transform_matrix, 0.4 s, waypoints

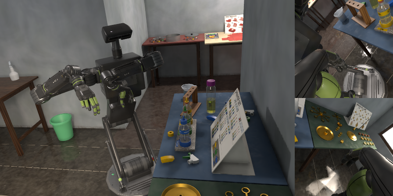R 449 -288 1118, 11 2 -99, 97 22 11, 72, tips 15 3 125, 24 90 125, 6 90 125, -10 40 66, -22 40 60. L 306 -70 1035, 0 0 -100, 54 -84 0, 50, tips 15 -14 124, 23 -79 126, 6 -79 125, -10 -40 66, -22 -39 59. Base. Camera 1573 -419 1642, -85 32 -41, 40 91 -11
right matrix: -0.217 0.970 0.105 0.449 0.976 0.216 0.019 -0.288 -0.005 0.107 -0.994 1.118; gripper: 0.072; thumb: 0.015 0.003 0.125; index: 0.024 0.090 0.125; middle: 0.006 0.090 0.125; ring: -0.010 0.040 0.066; little: -0.022 0.040 0.060
left matrix: 0.840 0.543 0.005 0.306 0.543 -0.840 0.004 -0.070 0.007 -0.001 -1.000 1.035; gripper: 0.050; thumb: 0.015 -0.014 0.124; index: 0.023 -0.079 0.126; middle: 0.006 -0.079 0.125; ring: -0.010 -0.040 0.066; little: -0.022 -0.039 0.059
base: 0.000 0.000 0.000

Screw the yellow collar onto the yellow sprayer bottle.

right matrix: -0.217 0.971 0.103 0.449 0.976 0.216 0.019 -0.289 -0.004 0.105 -0.995 1.118; middle: 0.006 0.091 0.125
left matrix: 0.840 0.543 0.004 0.305 0.543 -0.840 0.005 -0.070 0.005 -0.002 -1.000 1.035; thumb: 0.015 -0.015 0.124; middle: 0.006 -0.080 0.125; little: -0.021 -0.039 0.059
base: -0.022 0.019 -0.080
